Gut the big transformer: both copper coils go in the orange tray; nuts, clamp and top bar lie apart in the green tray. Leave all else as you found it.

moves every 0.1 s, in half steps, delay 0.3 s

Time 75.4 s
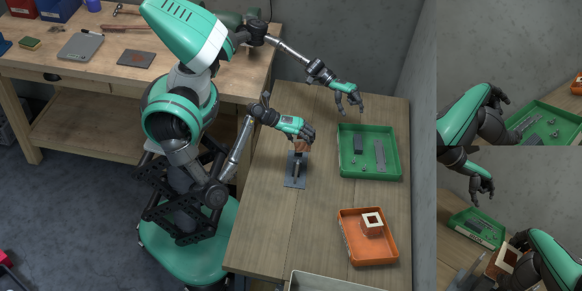C546 R575808551540591498590460483052t516514625i521581625m504582625r487582621l472581609e493826502 L625804584534579449425555535036t515488624i515418625m506457574r490460566l478461560e536781682

R553506400499492502500
R553506402501492502500
R553506402501492502500
R553504400500494500500t500531493
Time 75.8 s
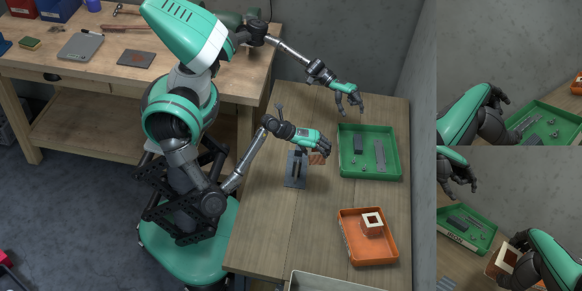C546 R587808531538593500592462489052t516514625i521581625m504581625r487581622l472581609e491822490 L625804584534579449425555535036t515488624i515418625m506457574r490460566l478461560e536781682

R551504400500494500500
R551504402501492502500
R553504402499492502500
R553504400499492502500
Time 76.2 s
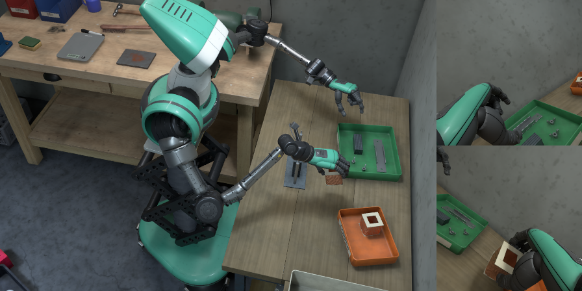C546 R599811510536593503593464494052t516514625i521581625m504581625r487581622l472581609e490818482 L625804584534579449425555535036t515488624i515418625m506457574r490460566l478461560e536781682

R553504400501492502500
R553504402501492502500
R553506402499494502500
R551518407499494502500
